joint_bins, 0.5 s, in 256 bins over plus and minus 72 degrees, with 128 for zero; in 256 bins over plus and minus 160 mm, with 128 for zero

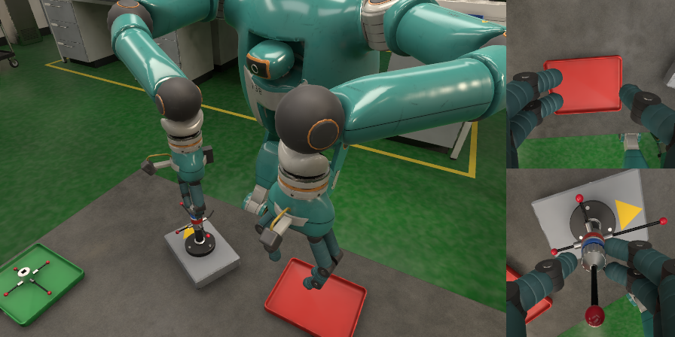R joints 105 22 -85 73 -88 78 13, 501 60 154, 0 1 -100, -51 -86 -1, 22, tips 0 -20 145, 12 19 147, -12 20 147. L joints 87 71 -66 87 -89 87 -54, 546 318 216, 1 0 -100, 0 -100 0, 47, tips 0 33 146, 12 -31 147, -12 -31 147. Torso joints 443. Base. Camera 826 458 613, -64 -49 -59, -61 80 -1

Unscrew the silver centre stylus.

130 128 125 128 130 126 233 46 128 128 128 128 128 128 128 128 128 128 128 128 128 128 128 128 97 128 128 128 128 128 128 128 128 128 128 128 128 128
